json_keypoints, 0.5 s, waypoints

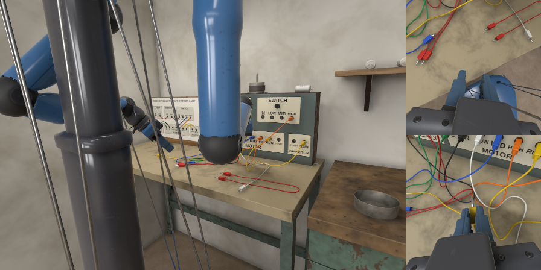R 478 -48 127, 57 35 -75, 52 -85 -1, 12. L 236 133 141, 53 -38 -76, -58 -81 0, 27. Base. Camera -365 -493 373, 78 59 -22, 60 -80 -5
{"right": {"points": [410.2, -90.0, 217.1, 469.7, -34.5, 127.5, 486.3, -61.5, 127.3]}, "left": {"points": [172.0, 178.8, 231.9, 222.0, 114.5, 140.7, 249.1, 152.5, 140.8]}, "base": [0.0, 0.0, 0.000]}

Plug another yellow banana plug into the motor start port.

{"right": {"points": [433.7, -181.4, 230.9, 512.8, -167.2, 141.1, 513.9, -187.2, 141.2]}, "left": {"points": [172.1, 179.0, 231.9, 222.1, 114.7, 140.7, 249.2, 152.7, 140.7]}, "base": [0.2, 0.0, 0.000]}
